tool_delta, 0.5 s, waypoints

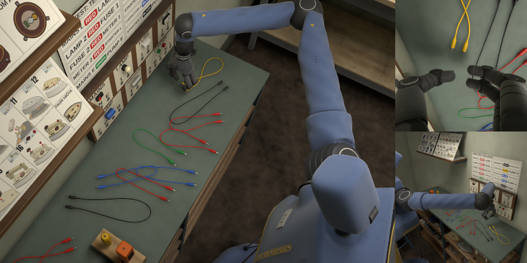R 24 1389 1013, -3 100 -1, 72 1 -69, 22, tips 0 -23 159, 15 21 160, -15 21 160. Base. Camera 1489, 6 87 48, 100 -7 0

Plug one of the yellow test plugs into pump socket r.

R537473530500502532499t500500500i500500500m500500500 B500500500
